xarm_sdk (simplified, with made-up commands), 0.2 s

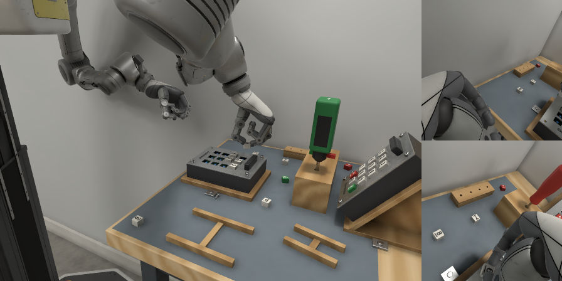R 558 -102 962, -18 14 -97, 95 -22 -21, 2, tips 18 38 122, 19 65 124, 7 48 70, -11 46 62. L 395 81 980, 21 -69 -69, -92 -38 9, 3, tips 17 -36 122, 19 -65 124, 7 -47 81, -11 -44 71. Base. Camera 361 -742 1230, 15 92 -36, 99 -16 1
right.set_servo_cartesian([557.7, -102.2, 961.6, -167.8, -5.1, 75.8])
right.set_gripper_position(15)
right.move_thumb(17.6, 38.2, 122.4)
right.move_index(19.0, 64.6, 123.6)
right.move_middle(6.8, 48.0, 70.1)
right.move_ring(-10.6, 46.3, 61.8)
left.set_servo_cartesian([395.2, 81.4, 980.2, 172.3, -46.1, -62.2])
left.set_gripper_position(27)
left.move_thumb(17.4, -36.5, 122.0)
left.move_index(18.5, -64.7, 123.7)
left.move_middle(6.9, -47.3, 80.5)
left.move_ring(-10.7, -43.5, 71.3)
base.move(0.0, 0.0, 0.0)

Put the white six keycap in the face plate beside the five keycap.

right.set_servo_cartesian([542.9, -113.7, 964.8, -166.5, -4.4, 92.2])
right.set_gripper_position(0)
right.move_thumb(17.6, 44.0, 120.4)
right.move_index(19.6, 60.1, 121.5)
right.move_middle(6.9, 48.0, 70.0)
right.move_ring(-10.6, 46.3, 61.9)
left.set_servo_cartesian([395.1, 81.4, 980.2, 172.3, -46.1, -62.2])
left.set_gripper_position(29)
left.move_thumb(17.1, -36.0, 121.8)
left.move_index(18.5, -64.6, 123.4)
left.move_middle(6.8, -47.2, 80.6)
left.move_ring(-10.4, -43.5, 71.9)
